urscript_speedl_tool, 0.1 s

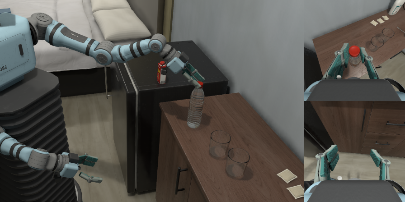R -183 924 833, 78 55 31, 36 0 -93, 90. L 214 660 1092, 74 64 -18, -24 0 -97, 31. Camera 1717, 2 57 82, 100 -4 0

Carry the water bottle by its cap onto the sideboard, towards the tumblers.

speedl(in_tool([0.000, 0.000, 0.000, 0.00, 0.00, 0.00]), a=5) # right
rq_move(65) # right
speedl(in_tool([-0.015, 0.003, 0.014, 0.00, 0.00, 0.00]), a=5) # left
rq_move(221) # left
